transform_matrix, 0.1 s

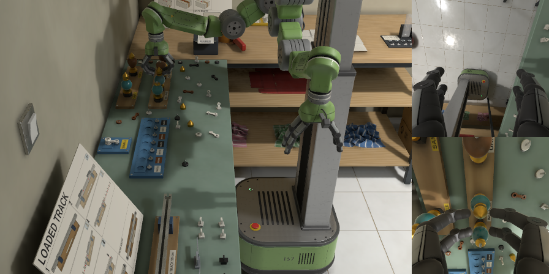R 548 -111 99, -1 0 -100, -100 0 1, 29, tips 19 -22 131, 18 23 131, -18 22 130, -18 -22 130. L 54 566 209, 0 0 -100, 100 7 0, 126, tips 18 74 147, 18 -74 147, -18 -74 147, -18 74 147. Base. Camera 348 1728 1016, 0 -83 -56, -100 0 -1
right matrix: 0.004 -1.000 -0.005 0.548 -1.000 -0.004 -0.003 -0.111 0.003 0.006 -1.000 0.099; gripper: 0.029; thumb: 0.019 -0.022 0.131; index: 0.018 0.023 0.131; middle: -0.018 0.022 0.130; ring: -0.018 -0.022 0.130
left matrix: -0.066 0.998 0.002 0.054 0.998 0.066 -0.001 0.566 -0.001 0.002 -1.000 0.209; gripper: 0.126; thumb: 0.018 0.074 0.147; index: 0.018 -0.074 0.147; middle: -0.018 -0.074 0.147; ring: -0.018 0.074 0.147
base: 0.000 0.000 0.000

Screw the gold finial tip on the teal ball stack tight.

right matrix: 0.519 -0.855 -0.004 0.539 -0.855 -0.519 -0.007 -0.113 0.004 0.007 -1.000 0.098; thumb: 0.019 -0.023 0.131; middle: -0.018 0.021 0.130
left matrix: -0.066 0.998 0.002 0.054 0.998 0.066 -0.001 0.565 -0.001 0.001 -1.000 0.209
